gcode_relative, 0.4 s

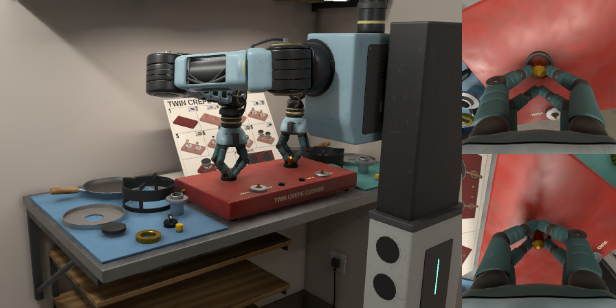R 448 -162 87, 1 1 -100, -88 -47 -1, 0, tips 19 -7 127, 19 4 126, -19 14 130, -19 -16 131. L 424 109 86, 0 0 -100, -31 -95 0, 14, tips 18 15 130, 19 -15 130, -19 -5 127, -19 5 127. Base. Camera -663 938 464, 77 -59 -23, -60 -80 1

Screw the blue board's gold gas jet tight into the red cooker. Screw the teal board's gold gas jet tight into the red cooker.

T1 G91 G1 X-14.5 Y2.4 Z-0.3 A-0.3 B0.1 C-46.9 S9.0
T1 M100 (thumb) 0.0 -15.2 6.7
T1 M100 (index) 0.0 20.6 10.3
T1 M100 (middle) 0.0 20.9 11.1
T1 M100 (ring) 0.0 -21.5 11.8
T2 G91 G1 X10.5 Y8.1 Z0.1 A-0.1 B0.0 C-44.5 S0.0
